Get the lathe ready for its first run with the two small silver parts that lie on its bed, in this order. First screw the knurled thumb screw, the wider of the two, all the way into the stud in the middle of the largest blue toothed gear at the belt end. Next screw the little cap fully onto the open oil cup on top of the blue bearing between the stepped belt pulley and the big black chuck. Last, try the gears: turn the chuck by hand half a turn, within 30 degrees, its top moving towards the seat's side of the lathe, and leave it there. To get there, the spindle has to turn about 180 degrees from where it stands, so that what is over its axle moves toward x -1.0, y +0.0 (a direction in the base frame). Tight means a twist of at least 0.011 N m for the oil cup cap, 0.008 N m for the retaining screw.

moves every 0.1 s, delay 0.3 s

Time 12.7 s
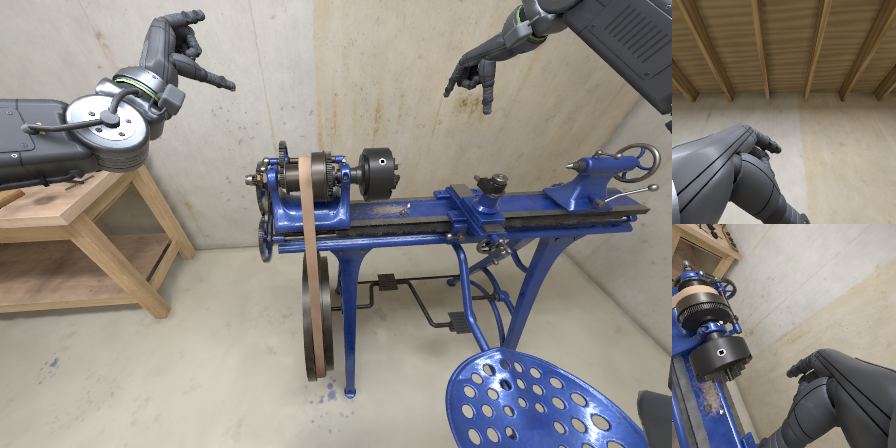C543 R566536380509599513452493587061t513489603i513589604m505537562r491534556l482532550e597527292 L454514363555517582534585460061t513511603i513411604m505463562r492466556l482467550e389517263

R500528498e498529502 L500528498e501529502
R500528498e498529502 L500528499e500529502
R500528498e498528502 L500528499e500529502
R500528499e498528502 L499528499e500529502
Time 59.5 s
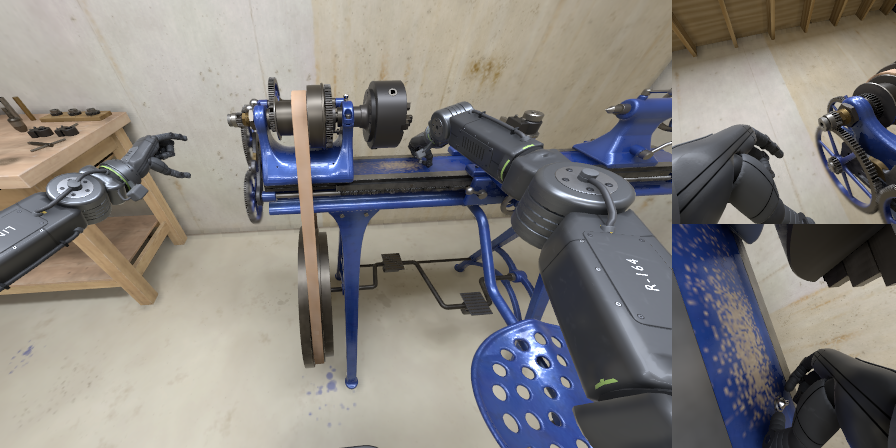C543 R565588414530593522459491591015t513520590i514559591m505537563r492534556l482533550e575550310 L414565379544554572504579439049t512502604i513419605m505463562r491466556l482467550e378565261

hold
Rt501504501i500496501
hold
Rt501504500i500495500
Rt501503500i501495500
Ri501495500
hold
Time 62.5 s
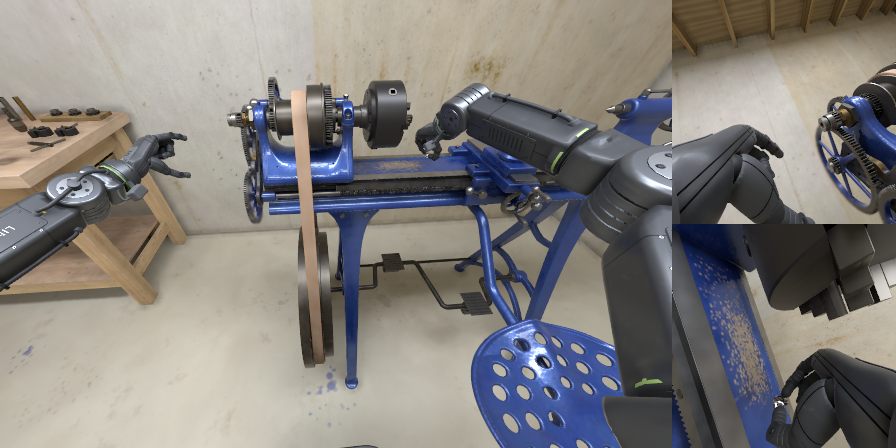C543 R564575398530593523459491591006t514525590i515550591m505537555r492535549l482534545e595538298 L414565379544554572504579439049t512502604i513419605m505463562r491466556l482467550e377565261

R500485475l500501499
Rt500506498i501493497
Rt500505498i501494498l500500499
Rt500503499i501496499l501500500
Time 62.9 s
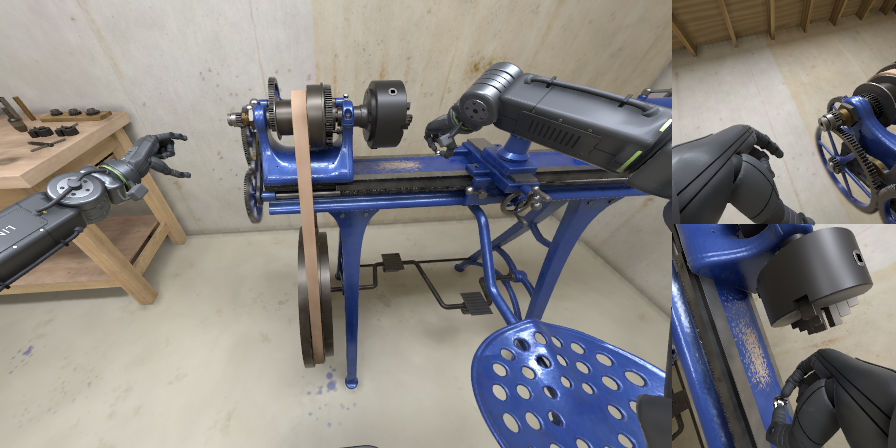C543 R563565383530593523459491591006t514526590i515550592m505538554r491536548l482535544e603534290 L414565379544554572504579439049t512502604i513419605m505463562r491466556l482467550e377565261

Rm500500502r500499501l501499501
Rr500499502l501499502
R500498499i500497498m500500503r500499502 L501497499
R500493499r500500502e499493501 L500493499e501493502
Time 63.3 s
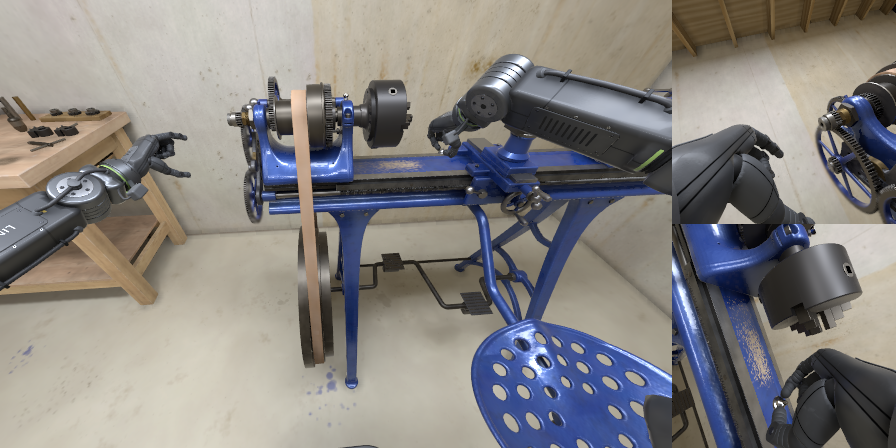C543 R563564381530593522459491591006t514525591i515549592m505537553r491536547l482535543e603534289 L414565379544554572504579439049t512502604i513419605m505463562r491466556l482467550e377564261

R500486499e499486501 L500486499e501486502
R500478499e499478501 L500478499e501478501
R501471498e499474501 L501471498e500471502
R501466498e498471501 L501466498e500466502
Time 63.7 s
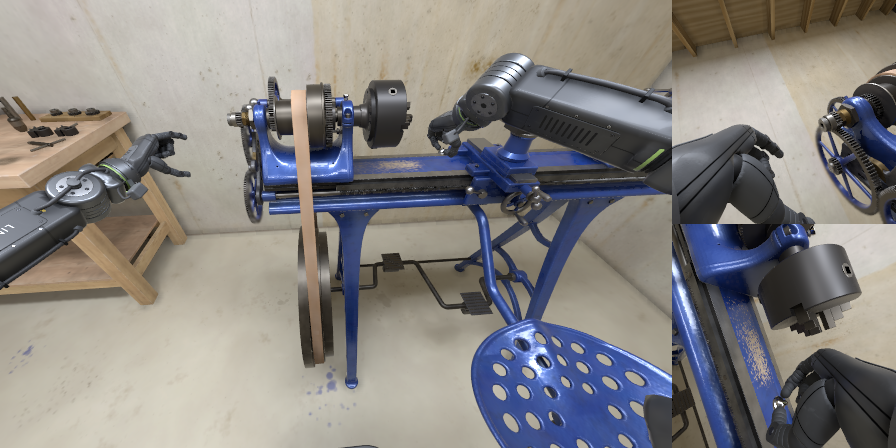C543 R563564381530593522459491591006t514525591i515550592m505537556r491535550l482534545e603533289 L414565379544554572504579439049t512502604i513419605m505463562r491466556l482467550e377563261

R500467499e498472501 L501467499e500468502
R500470499e498473502 L500469499e500470502
R500473499e498473502 L500472499e501472502
R500473499e499473501 L500472499e501473502
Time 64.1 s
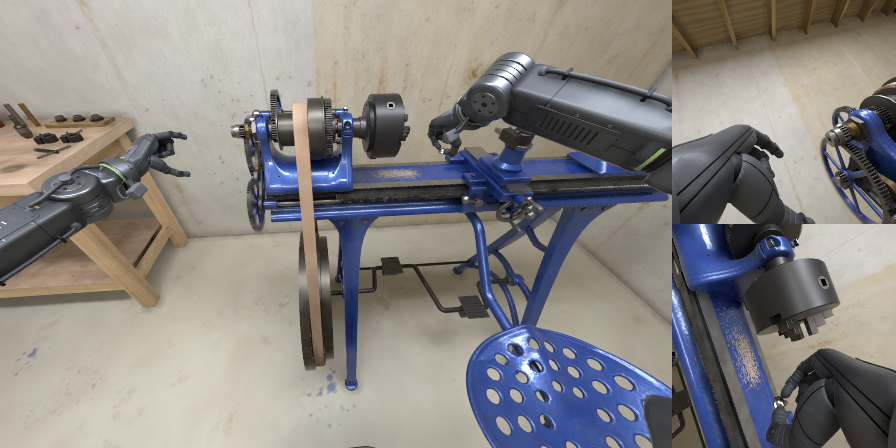C543 R563563380530593522459491591006t514525591i515550592m505537556r491535550l482534545e603532289 L414564379544554572504579439049t512502604i513419605m505463562r491466556l482467550e377562261

R501473499e499473501 L500473499e501473502
R501472499e499473501 L501472499e501473502
R501472499e499473501 L501472499e501472502
R500471499e499472501 L501471499e501471502
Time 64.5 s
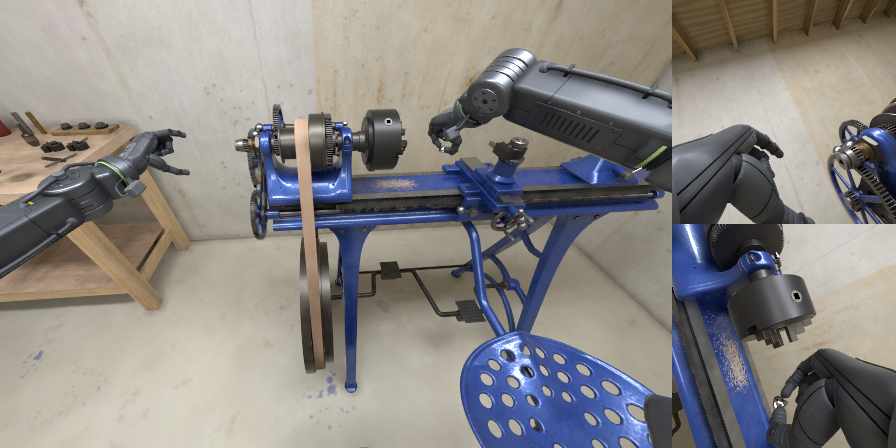C543 R563563381530593522459491591006t514525591i515550592m505537556r491535550l482534545e603532289 L414564379544554572504579439049t512502604i513419605m505463562r491466556l482467550e377561261

R500471498e499472501 L500470498e501471502
R500474498e499473501 L500473498e501474501
R500480498e500476501 L500479498e501479501
R501487499 Le501487502
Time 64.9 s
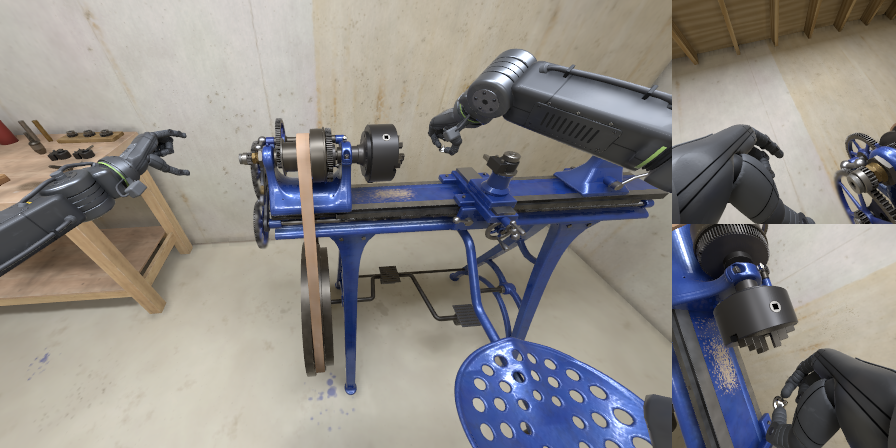C543 R563563381530593522459491591006t514525591i515550592m505537556r491535550l482534545e603532289 L414564379544554572504579439049t512502604i513419605m505463562r491466556l482467550e377561261

Le501494502
L501498499e501498503
Le501500502
L501498499e501500502
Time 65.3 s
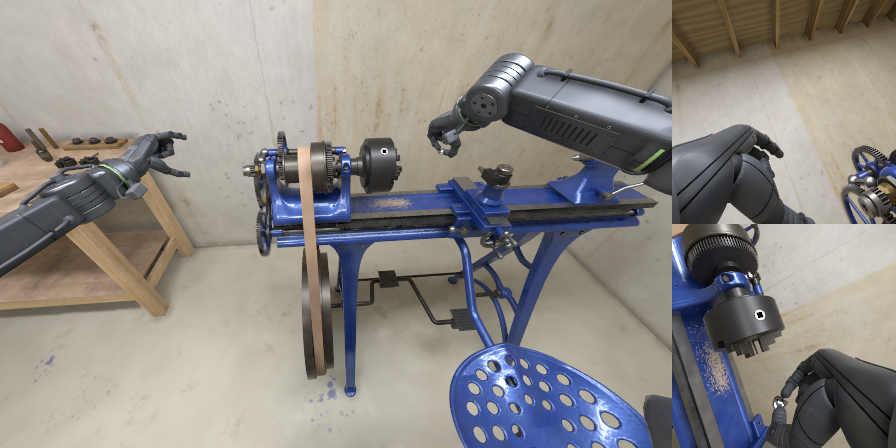C543 R563565381530593522459491591006t514525591i515550592m505537556r491535550l482534545e603534289 L414566379544554572504579439049t512502604i513419605m505463562r491466556l482467550e377564261

Le501500502
R500499498 Le501500502
hold
hold
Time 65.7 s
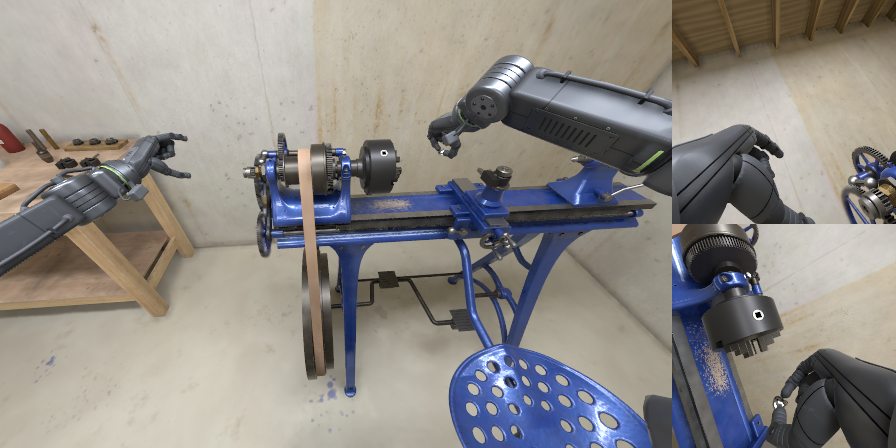C543 R563564381530593522459491591006t514525591i515550592m505537556r491535550l482534545e603534289 L414566379544554572504579439049t512502604i513419605m505463562r491466556l482467550e377564261

R490498498
R477497497
R460496496
R446495495
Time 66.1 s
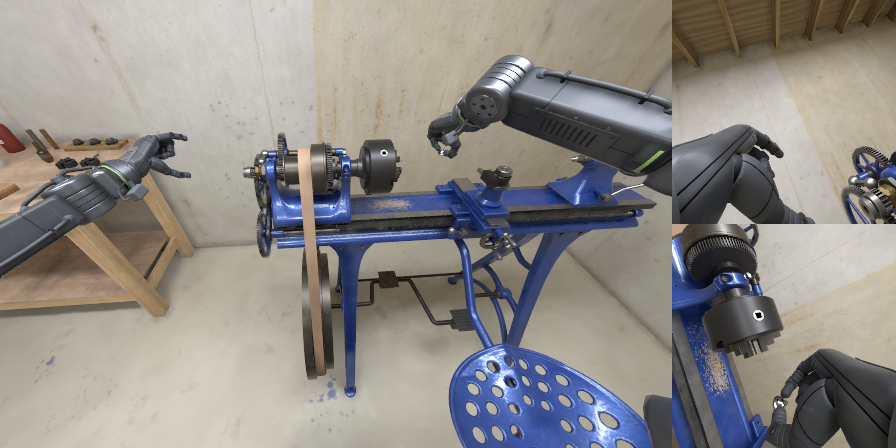C543 R563565380530593522459491591006t514525591i515550592m505537556r491535550l482534545e603534289 L414565379544554572504579439049t512502604i513419605m505463562r491466556l482467550e377564261

R439495498500500501500e464488522
R436496502e457487524
R437496511
R439497519
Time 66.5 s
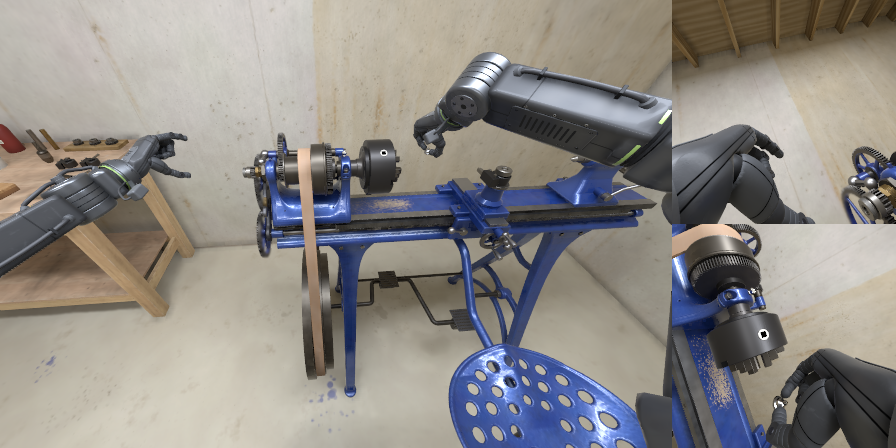C543 R549563380530593522459491591006t514525591i515550592m505537556r491535550l482534545e595531295 L414565379544554572504579439049t512502604i513419605m505463562r491466556l482467550e377564261

R441498527l500500501
R444500531t500504498i501496498
R452504532t500505498m500500499r500500499l500500499
R461509530i501495497
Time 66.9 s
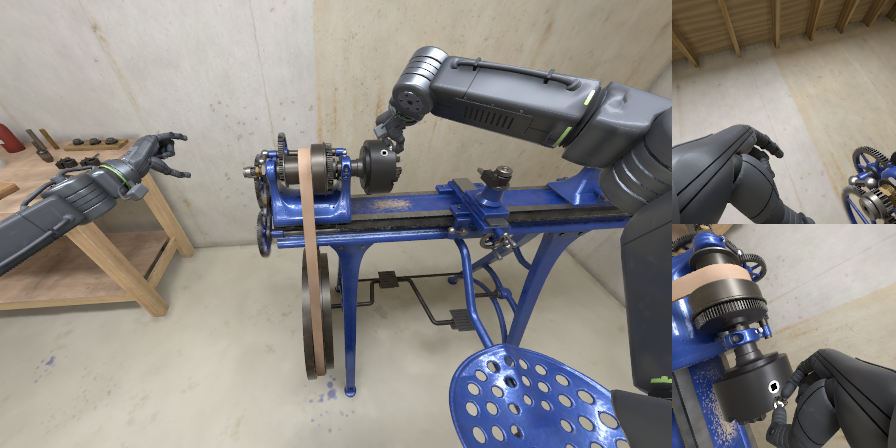C543 R528562384529593522459492591006t514525591i515550592m505537556r491535550l482534545e578529304 L414565379544554572504579439049t512502604i513419605m505463562r491466556l482467550e377564261

R475513526t500506497i501494497m500500498r500500498
R486516523t500507497m500500498r500501498l500501498
R493518520m500500498
R497518518
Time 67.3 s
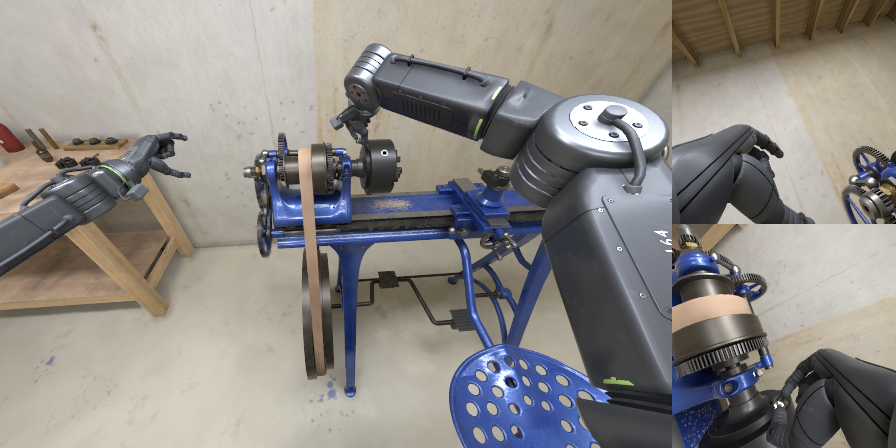C543 R513564395529593521459492591006t514525591i515550592m505537555r491535549l482534545e559532309 L414566379544554572504579439049t512502604i513419605m505463562r491466556l482467550e378564261

R498515514r500500499
R500512510
R500506505t501506497
R501503501t501504498i501496498
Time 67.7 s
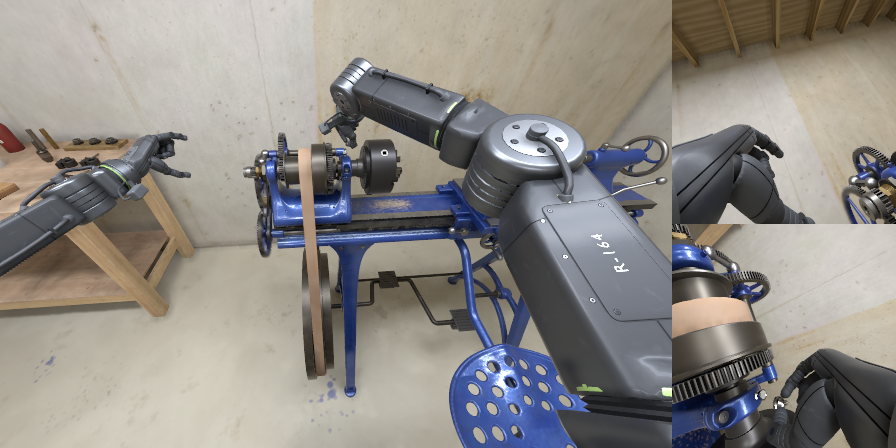C543 R509570402529593522459492591005t513525591i515550592m505537553r491536548l481535543e550538311 L414565378544554572504579439049t512502604i513419605m505463562r491466556l482467550e378564261

Rt500503499i500497499m500500501r500499502l501499501
Rm500500502l501499502
Rm500500503r500499502
Ri501497498r500500502l500500502
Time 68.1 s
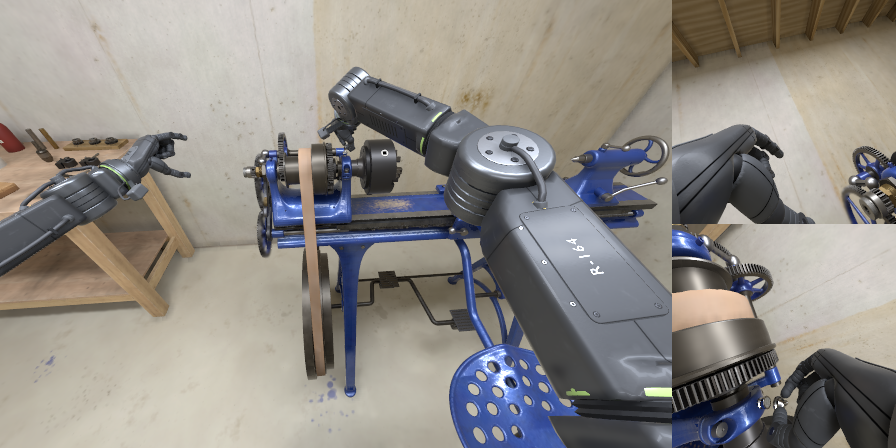C543 R509572405529593522459491591005t514525591i515550592m505537553r491536547l481535543e548539311 L414565378544554572504579439049t512502604i513419605m505463562r491466556l482467550e378564261

hold
hold
R503499498
hold
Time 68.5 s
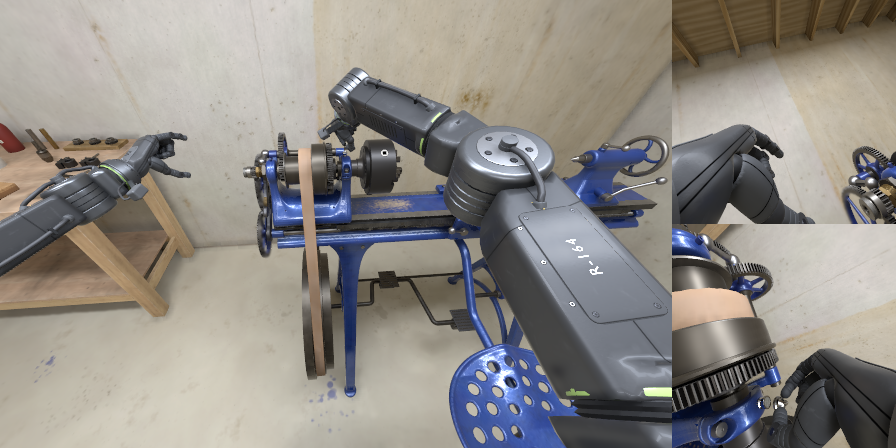C543 R509572405529593522459491591005t513525591i515550592m505537556r492535550l482534545e548539311 L414565378544554572504579439049t512502604i513419605m505463562r491466556l482467550e378564261

hold
hold
hold
R501500498499500501500
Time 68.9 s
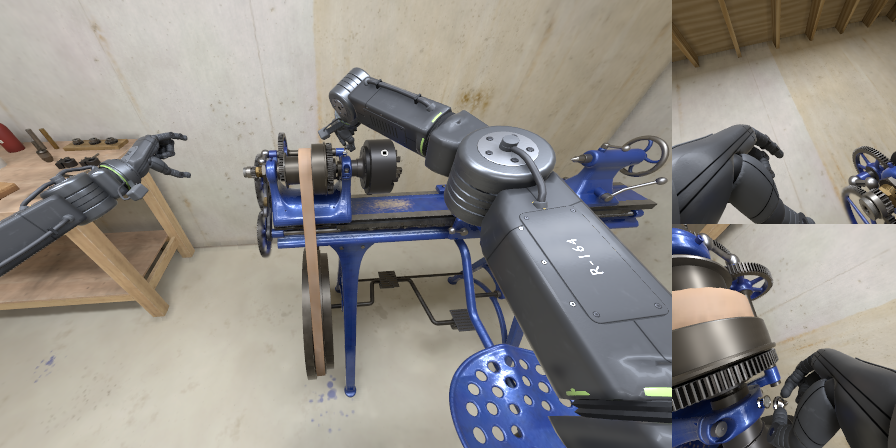C543 R509572405529593522459491591006t513525591i516550592m505537556r492535550l482534546e548539311 L414565378544554572504579439049t512502604i513419605m505463562r491466556l482467550e378564261

R500501498498500502500
R500502498497500504500
R499503498496500505500
R499503499495500506500
R499504498495500505500
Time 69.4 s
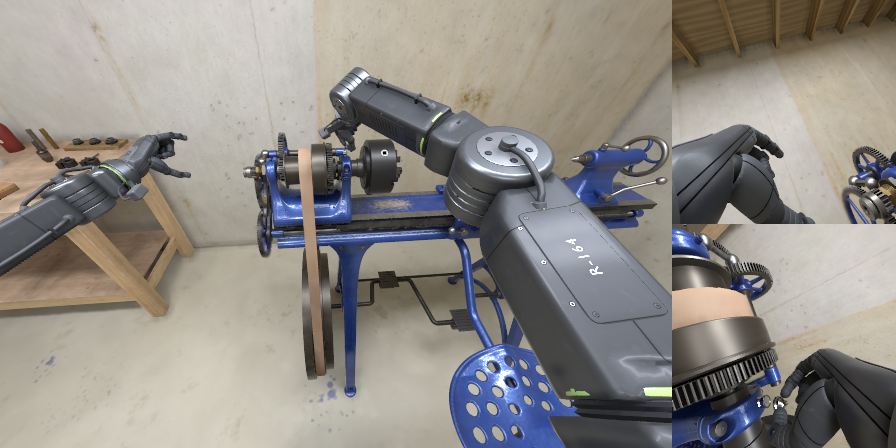C543 R509573405528594521459492591006t513525591i516550592m505537556r492535550l482534546e547540311 L414565378544554572504579439049t512502604i513419605m505463562r491466556l482467550e378564261

R499504498497500504500
hold
R501502498
Rt502504498i500498500
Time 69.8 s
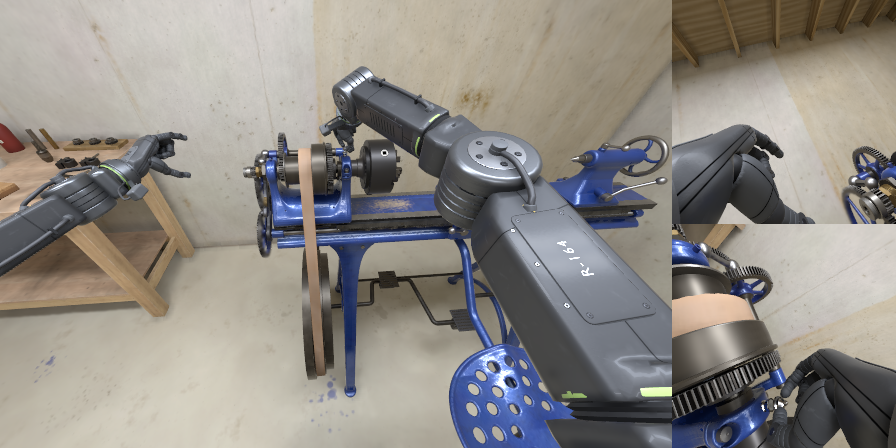C543 R508574405522596516460494591006t513525591i516550592m505537556r492535550l482534546e544541311 L414565378544554572504579439049t512502604i513419605m505463562r491466556l482467550e378564261

R501502499500501500500t502504498i500498500r500500499
R501502499500503500500t502505498m500500499l501500499
R501502499500505500500t501506497i500498499m500500498r500500498l500500498
R501501499500506500500i500497499
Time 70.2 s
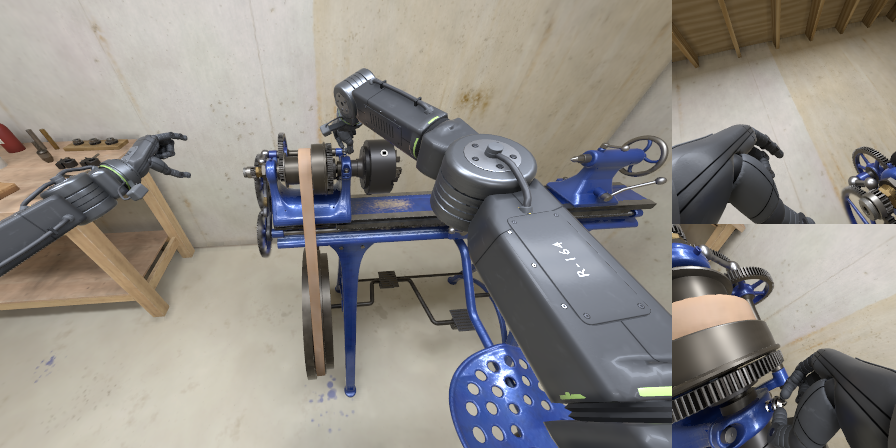C543 R508575405521597515460494591004t513525591i516547590m505537556r492535550l482534546e544542312 L414565379544554572504579439049t512502604i513419605m505463562r491466556l482467550e378564261

R501501499500506500500m500500498r500501498
R501500499t502506497l500501499
R501499499500503500500
hold
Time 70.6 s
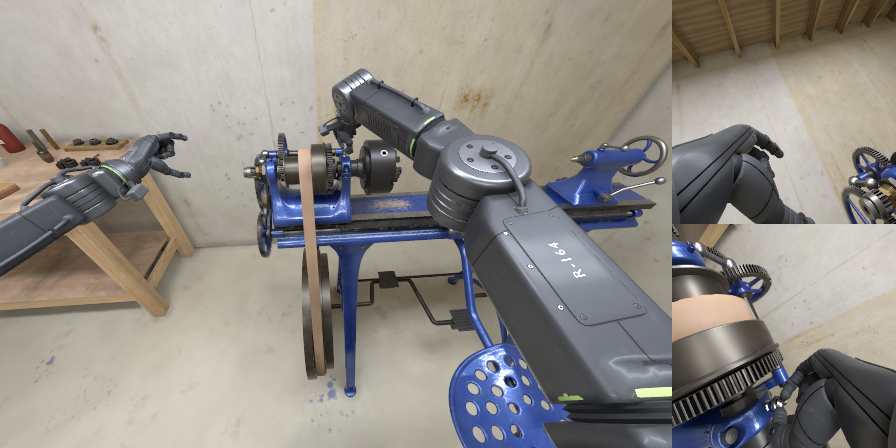C542 R508575405522597514465494593004t513525591i516547590m505537555r492535549l481534544e542542312 L414565379544554572504579439049t512502604i513419605m505463562r491466556l482467550e378564261

hold
Ri501497498m500500499r500500499
hold
hold
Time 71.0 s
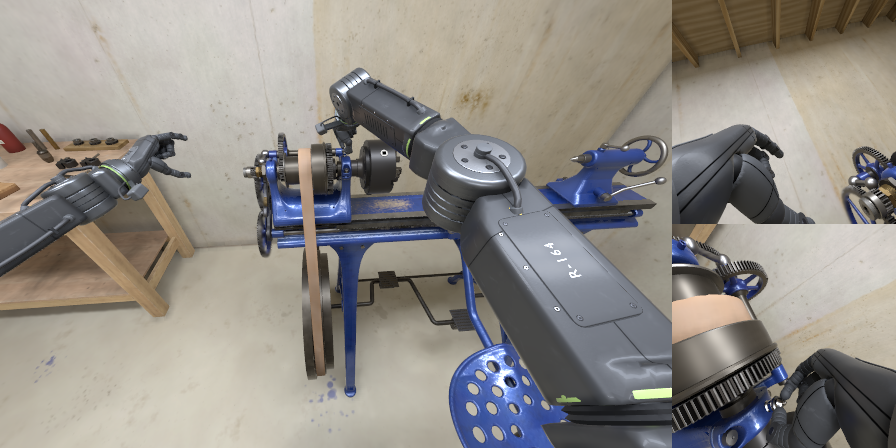C542 R508574405522597513468495595004t514525591i516546591m505537554r492536548l481535543e541542312 L414565379544554572504579439049t512502604i513419605m505463562r491466556l482467550e378564261

Rt500503498i500498499
Rt499500500i499500500m500500501r500500501
Rt500499500i500501500
Rt500498500i500502500
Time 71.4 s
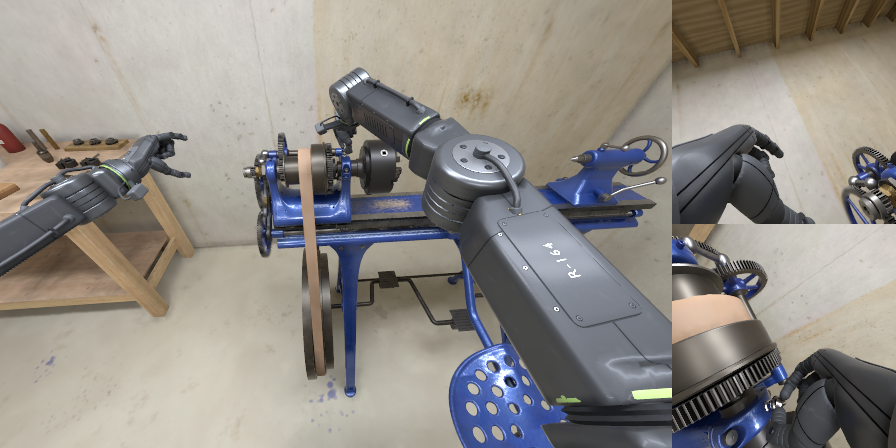C543 R508574405522597513468495595004t514525591i516546591m506537553r492536547l481535543e541542312 L414565379544554572504579439049t512502604i513419605m505463562r491466556l482467550e377564261

Rt501497499i500503500
Rt500497499i499504500
R502499497t500492501i498511501m500499503r500499502l501499502
Rt499489500i498515501m500500505r500498503l500499502
Rt499488503i498518502m500500505r500499502l501498504
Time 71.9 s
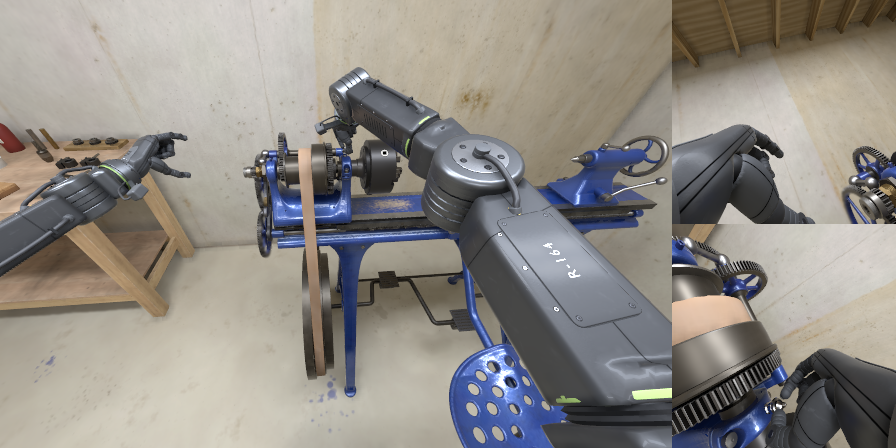C543 R508575405522597513468495595008t514522591i516548591m505537554r492536548l481535543e541542311 L414565379544554572504579439049t512502604i513419605m505463562r491466556l482467550e378564261

Rt499486507i498517506m500500505r500498503l500499503
Rt500492504m500500504r500498503l500500503
Rt500496502l500500502
Rr500500502
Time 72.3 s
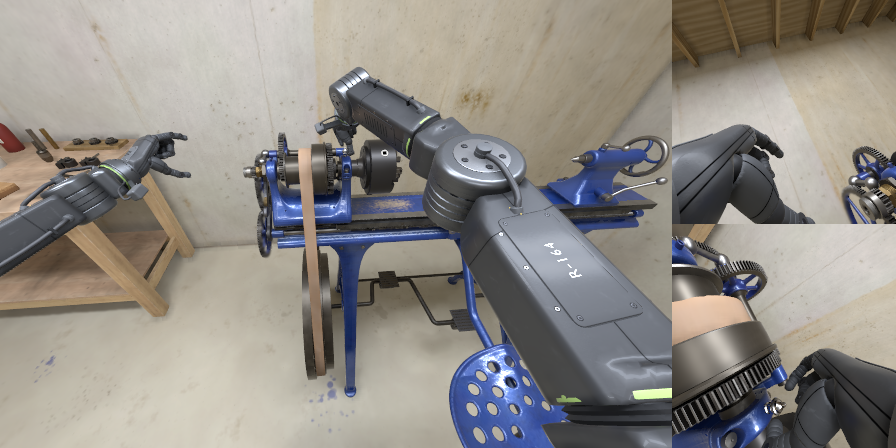C543 R508574405522597513468495595028t513510593i513566593m505537559r492534550l482533546e541541311 L414565378544554572504579439049t512502604i513419605m505463562r491466556l482467550e378564261

Rl500500501
hold
Rr500501501l500500501
R502499497500500501500r500501502l501499501
R502500496501501503500
R501501494502503505500
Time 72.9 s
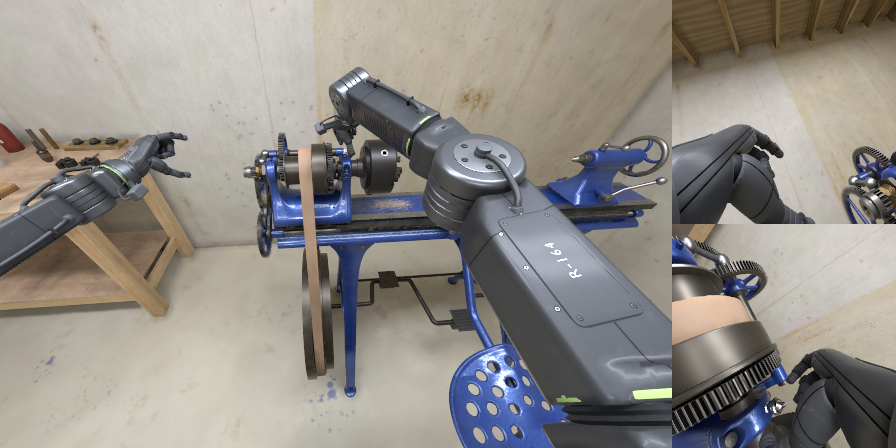C543 R508574405522597513468495595039t513504596i512574597m505537562r492533554l482533549e541541311 L414565378544554572504579439049t512502604i513419605m505463562r491466556l482467550e378564261

R502502493503504507500e522496502
R501502491504505509500
R501503491504506510500
R501503491504506510500
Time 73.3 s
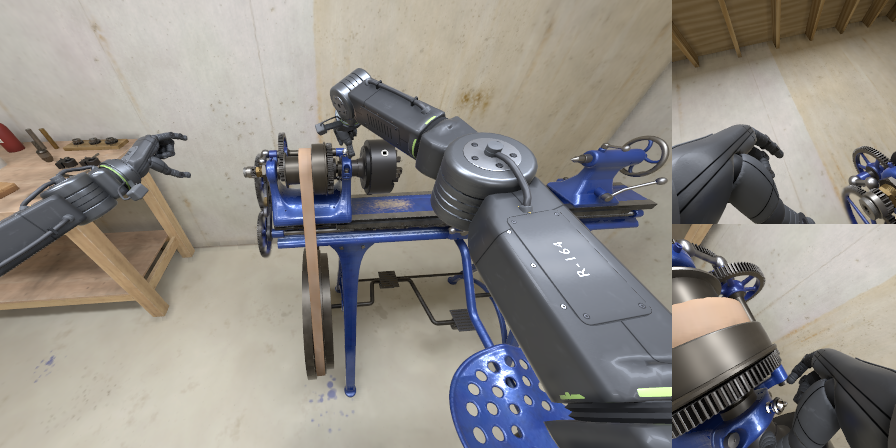C543 R508575404518597514471491595039t513504596i512574597m505537562r492534556l482532550e546541312 L414565378544554572504579439049t512502604i513419605m505463562r491466556l482467550e378564261

R501503491504506510500
R501502492504505510500
R501502493503504508500
R501501494502503506500
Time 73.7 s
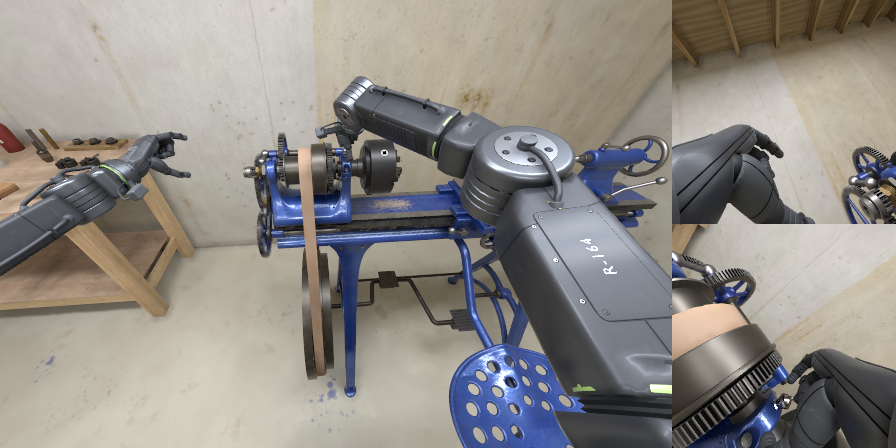C543 R507576402509598518479484596039t513504596i512574597m505537562r492534556l482532550e555539311 L414565378544554572504579439049t512502604i513419605m505463562r491466556l482467550e378564261

hold
hold
hold
hold
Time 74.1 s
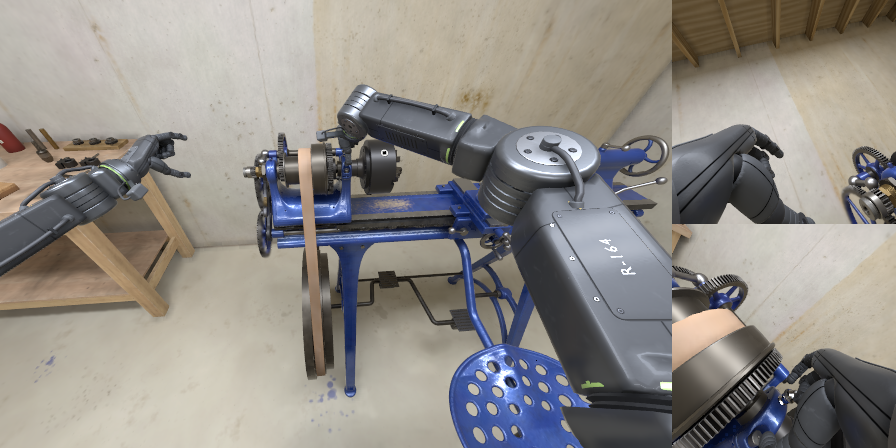C543 R507576401502598521484479597039t513504596i512574597m505537562r492534556l482532550e560539311 L414565378544554572504579439049t512502604i513419605m505463562r491466556l482467550e378564261

R504500496
R506501494
R510501493
R513501493
R514500492
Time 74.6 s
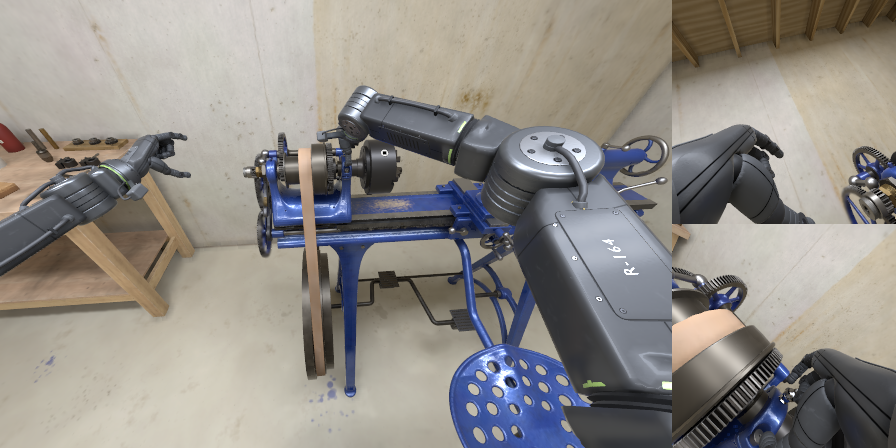C543 R507577400502598521484479597039t513504596i512574597m505537562r492534556l482532550e561539311 L414565378544554572504579439049t512502604i513419605m505463562r491466556l482467550e378564261

R512500490
R508499488
R504499486i501499500
R499499486
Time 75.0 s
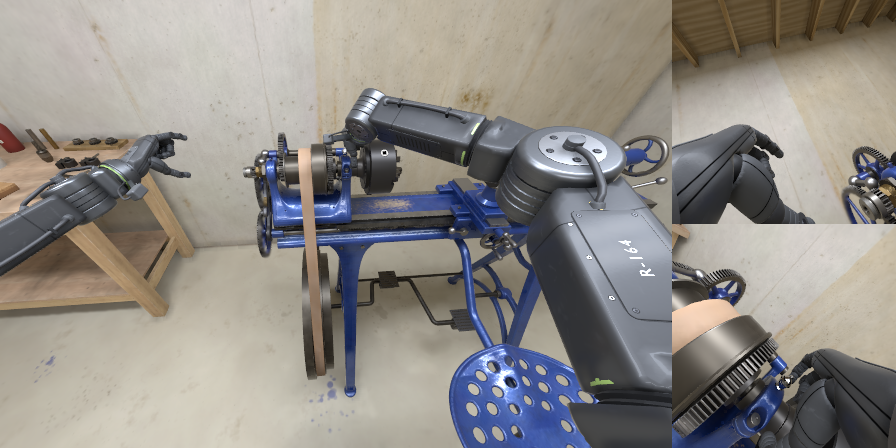C543 R511577398502598521484479597039t513504596i512575597m505537562r492534556l482532550e566539310 L414565378544554572504579439049t512502604i513419605m505463562r491466556l482467550e378564261

R494499488
R490499492
R487499496500500500500
R487500501
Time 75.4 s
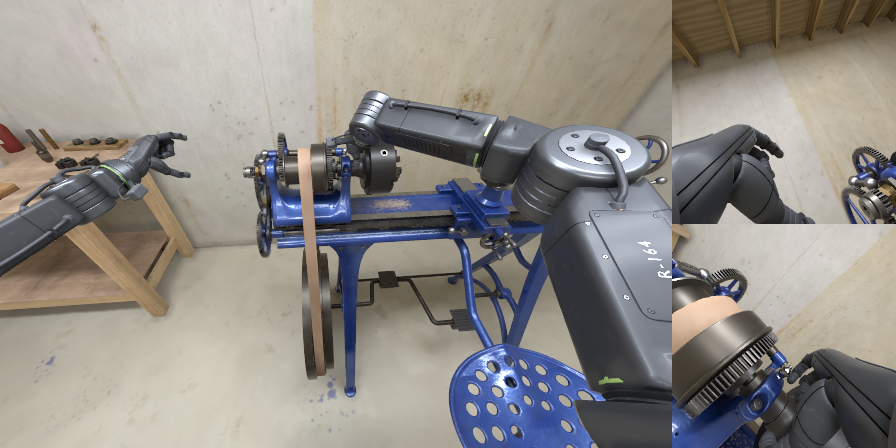C543 R511577394502598521485479597038t513504596i512574597m505537562r492534556l482532550e569538309 L414565378544554572504579439049t512502604i513419605m505463562r491466556l482467550e377564261

R488500506i502504500
R492501510i502506500
R497501513i501507500
R504501513i500506500
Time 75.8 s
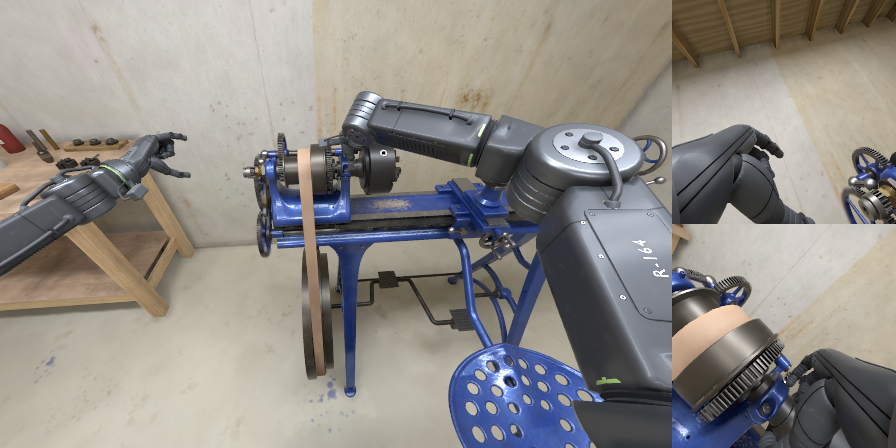C542 R507577394502598522485479597036t513504596i513570597m505537562r492534556l482532550e566538311 L414565379544554572504579439049t512502604i513419605m505463562r491466556l482467550e377564261

R509500510i499503500 L503498498
R512499505i499500500
R513499501i499498500e504499499
R512499496
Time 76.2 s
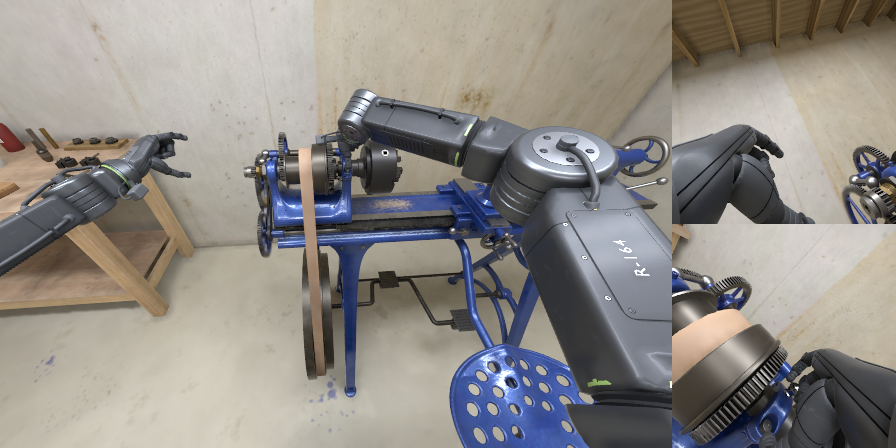C543 R507577398502598521485480597040t513504596i514577597m505537562r492534556l482532550e563539310 L414565379544554572504579439049t512502604i513419605m505463562r491466556l482467550e378564260

R511500493 L501500499
R509500489
R505499487i500498500 L502499499
R500499486
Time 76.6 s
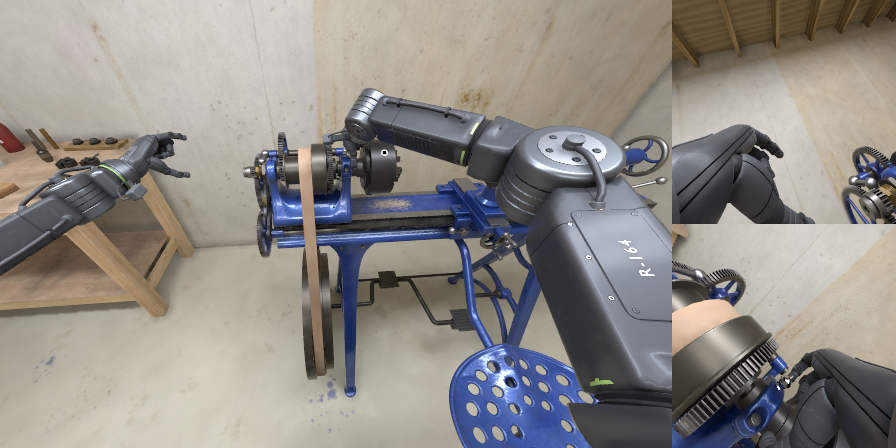C543 R511577398502598521485479597040t513504596i513576597m505537562r492534556l482532550e566539310 L414565378544554572504579439049t512502604i513419605m505463562r491466556l482467550e378564260

R495499487i500497500
R491500491
R488500495
R487501500
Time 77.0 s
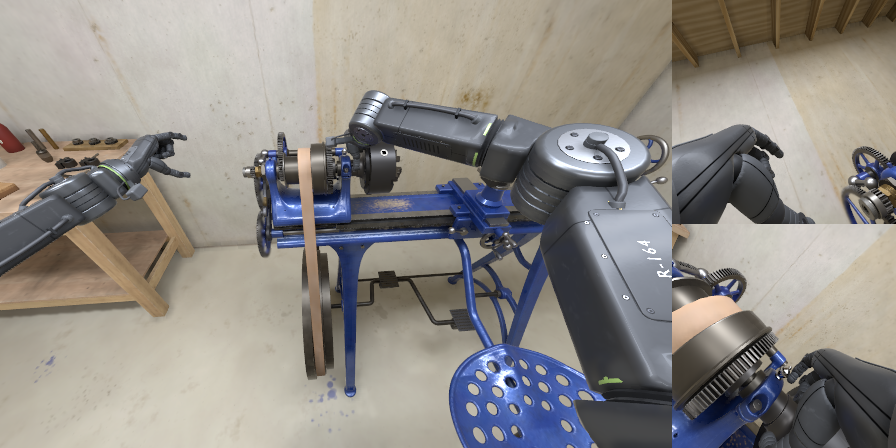C543 R511577394502598522485479597038t513504596i512574597m505537562r492534556l482532550e569538309 L414565378544554572504579439049t512502604i513419605m505463562r491466556l482467550e377564261

R487501505i501503500 L500500500
R489502509i501505500
R495502513i501507501
R501502513i501510501
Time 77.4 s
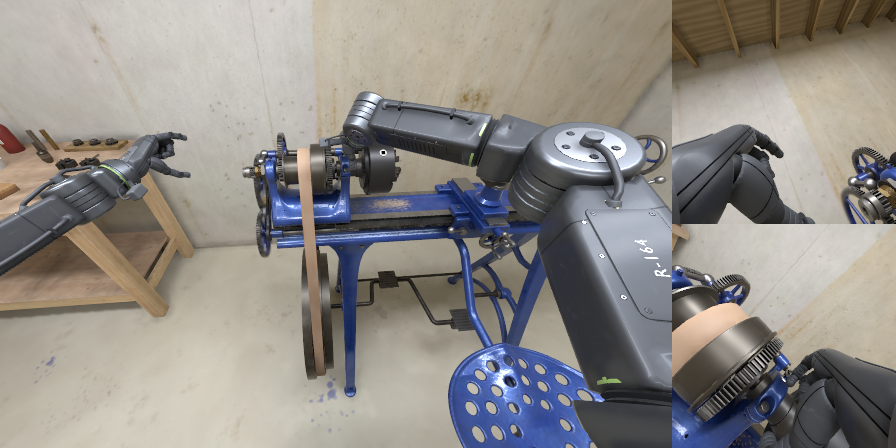C542 R507577394502598522485479597036t513504596i512569597m505537562r492534556l482532550e566538311 L414565379544554572504579439049t512502604i513419605m505463562r491466556l482467550e377564261

R508501512i500510501
R512499506 L504498498
R514499501i499499500m500500501
R512499497i499497499
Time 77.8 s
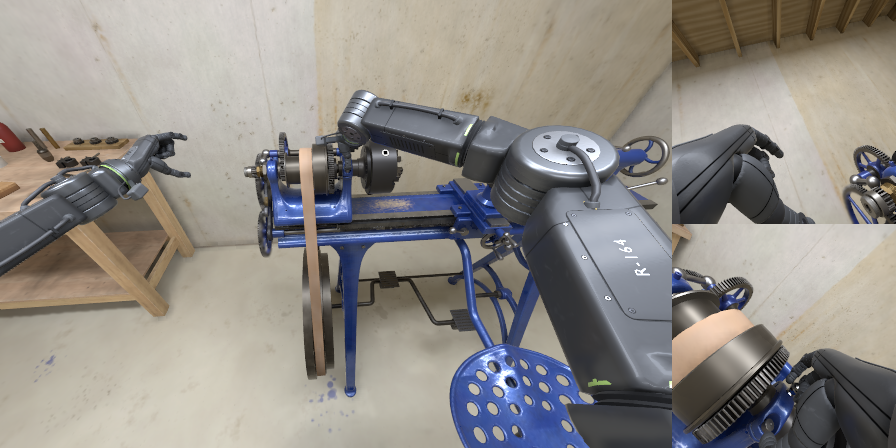C543 R507577398502598521484479597040t513504596i513577598m505537562r492534556l482532550e564539310 L414566379544554572504579439049t512502604i513419605m505463562r491466556l482467550e378564261

R510499494
R508499491i500498500 L500499499
R505499488i500497500e509494497
R501499487e506496498
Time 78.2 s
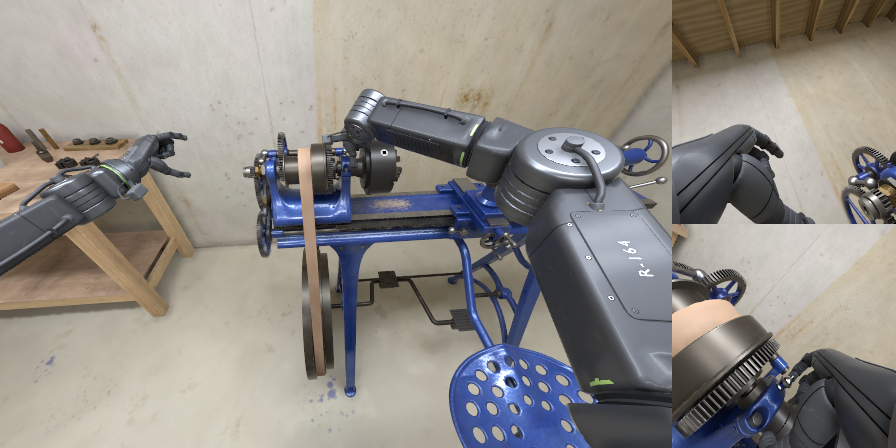C543 R510577398502598521485479597040t513504596i512577597m505537562r492534556l482532550e566539310 L414565378544554572504579439049t512502604i513419605m505463562r491466556l482467550e377564260

R497499487i501496500e502496499
R492499490
R488499493
R484500497i502498501 L500500499
